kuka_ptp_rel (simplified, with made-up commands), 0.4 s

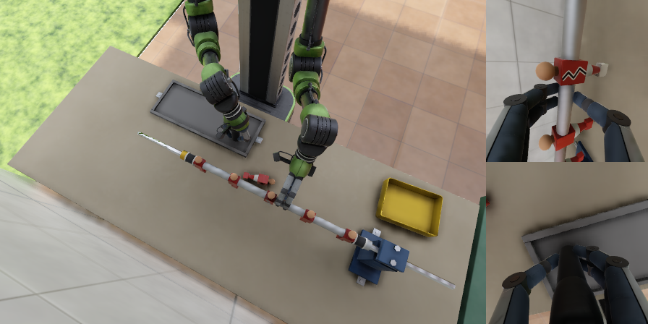R joints -39 19 93 -156 82 -38, 478 147 40, 0 -4 -100, -18 -98 3, 18, tips 0 -17 144, 12 17 146, -12 19 146. L joints 23 13 108 9 -100 -20, 646 392 130, 88 0 -47, -47 0 -88, 17, tips 0 16 143, 12 -18 146, -12 -18 146. Torso joints 574. Base. Camera 838 361 889, -31 -16 -94, -45 89 -1

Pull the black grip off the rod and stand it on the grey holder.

R: PTP_REL {A1 -0.10, A2 -0.11, A3 0.13, A4 -0.39, A5 -0.03, A6 -0.01}
R: GRIP(3.1)
L: PTP_REL {A1 0.05, A2 0.00, A3 -0.02, A4 0.04, A5 0.01, A6 -0.04}
L: GRIP(1.9)
